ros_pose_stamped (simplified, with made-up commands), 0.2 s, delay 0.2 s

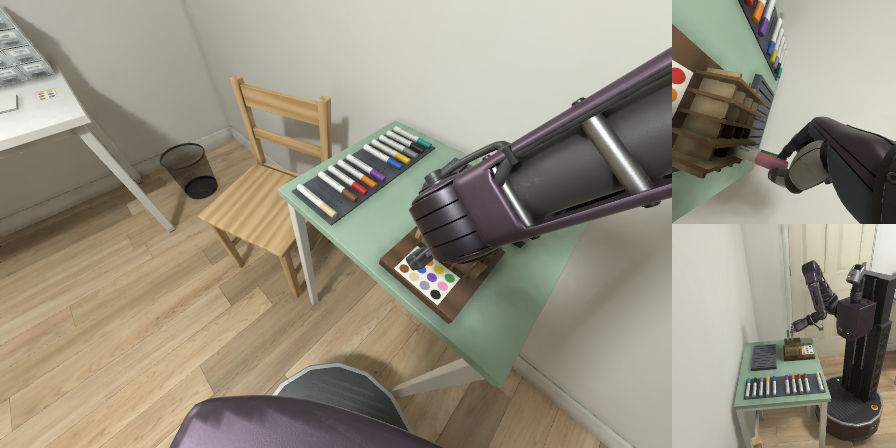R 406 -150 142, 21 -79 -58, 97 24 4, 4, tips 14 27 104, 13 50 106, 5 37 53, -9 36 47, -18 35 43. Base. Camera 123 20 409, 59 17 -79, 28 -96 0
pose: {position: {x: 0.4059, y: -0.1501, z: 0.1417}, orientation: {x: 0.555, y: 0.694, z: -0.270, w: 0.370}}
gripper: {position: 0.0039}
thumb: {thumb_x: 0.0141, thumb_y: 0.0274, thumb_z: 0.1043}
index: {index_x: 0.0130, index_y: 0.0505, index_z: 0.1055}
middle: {middle_x: 0.0054, middle_y: 0.0373, middle_z: 0.0531}
ring: {ring_x: -0.0089, ring_y: 0.0359, ring_z: 0.0468}
little: {little_x: -0.0184, little_y: 0.0348, little_z: 0.0428}
base: {forward: 0.0000, left: 0.0000, turn_left: 0.000}

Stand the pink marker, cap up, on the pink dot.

pose: {position: {x: 0.4059, y: -0.1501, z: 0.1354}, orientation: {x: 0.555, y: 0.695, z: -0.270, w: 0.370}}
gripper: {position: 0.0029}
thumb: {thumb_x: 0.0141, thumb_y: 0.0264, thumb_z: 0.1043}
index: {index_x: 0.0130, index_y: 0.0516, index_z: 0.1055}
middle: {middle_x: 0.0054, middle_y: 0.0374, middle_z: 0.0531}
ring: {ring_x: -0.0091, ring_y: 0.0361, ring_z: 0.0465}
little: {little_x: -0.0181, little_y: 0.0348, little_z: 0.0428}
base: {forward: 0.0001, left: 0.0002, turn_left: 0.000}
